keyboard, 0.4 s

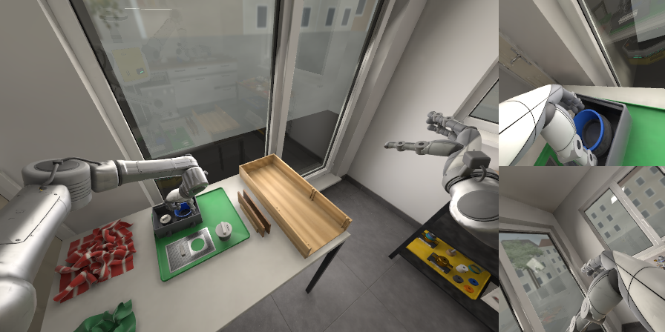R 394 207 385, -29 17 94, 87 -37 34, 104, tips 9 -10 133, 25 112 135, 7 113 135, -11 113 131. L -299 653 493, 0 100 0, 99 0 -17, 86, tips 10 1 134, 26 -101 136, 7 -101 135, -11 -43 68. Base. Camera 720, 0 64 77, 100 0 0

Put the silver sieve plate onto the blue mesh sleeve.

L> d9 r31 s45 q10 x5 thumb 1 -4 0 index 0 3 0 middle 0 4 0 ring 0 0 1
